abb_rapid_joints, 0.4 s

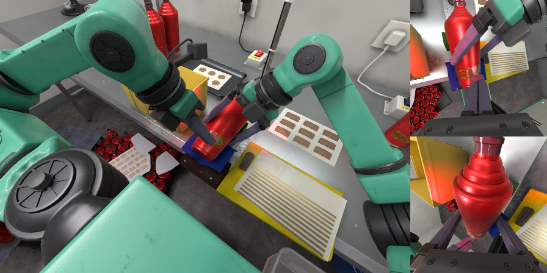R joints 69 2 -56 77 -90 95 59, 339 160 88, -30 49 -82, 9 -84 -54, 76. L joints 94 100 -64 142 -63 82 42, 279 155 125, 29 -35 -89, -13 -94 33, 1. Torso joints 691. Camera 110 43 414, 48 34 -81, 58 -81 0
T_ROB_R: MoveAbsJ [69.4,2.4,-55.6,77.4,-90.4,95.0,59.5], vmax, fine, tool0;
T_ROB_R: g_MoveTo 76.3;
T_ROB_L: MoveAbsJ [93.7,99.9,-63.5,141.9,-63.5,81.6,41.8], vmax, fine, tool0;
T_ROB_L: g_MoveTo 0.9;
Set_torso [691.4];

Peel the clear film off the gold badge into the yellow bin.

T_ROB_R: MoveAbsJ [69.3,2.2,-55.9,77.0,-90.7,94.9,59.2], vmax, fine, tool0;
T_ROB_R: g_MoveTo 66.2;
T_ROB_L: MoveAbsJ [93.3,97.8,-63.1,142.3,-64.3,81.3,44.1], vmax, fine, tool0;
T_ROB_L: g_MoveTo 0.0;
